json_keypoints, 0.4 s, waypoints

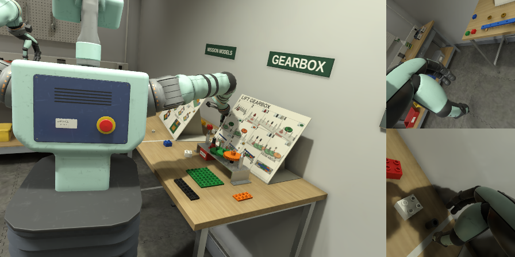R 528 -674 53, 0 0 -100, 48 -88 0, 46, tips 13 10 104, 20 69 105, 5 68 105. L 488 259 322, 1 0 -100, -94 33 -1, 46, tips 13 -10 105, 20 -68 105, 6 -69 105. Base. Camera -753 -77 466, 91 -29 -30, -26 -96 13
{"right": {"points": [528.0, -674.1, 172.8, 512.3, -645.4, 52.7, 543.8, -702.9, 52.8], "thumb": [12.5, 10.3, 104.4], "index": [20.3, 68.5, 105.0], "middle": [5.0, 68.3, 105.1]}, "left": {"points": [487.3, 259.5, 441.9, 456.8, 270.0, 321.7, 519.3, 247.9, 322.2], "thumb": [12.7, -9.6, 104.5], "index": [20.0, -68.1, 105.2], "middle": [5.6, -68.9, 104.9]}, "base": [0.0, 0.0, 0.000]}

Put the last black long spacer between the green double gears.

{"right": {"points": [531.3, -672.1, 159.3, 518.5, -648.8, 39.3, 544.2, -695.6, 39.4], "thumb": [12.5, 16.3, 104.4], "index": [20.3, 61.6, 105.0], "middle": [5.0, 61.3, 105.2]}, "left": {"points": [487.2, 259.3, 442.0, 456.7, 269.8, 321.8, 519.2, 247.7, 322.3], "thumb": [12.8, -9.4, 104.0], "index": [19.9, -68.1, 105.1], "middle": [5.6, -69.1, 104.5]}}
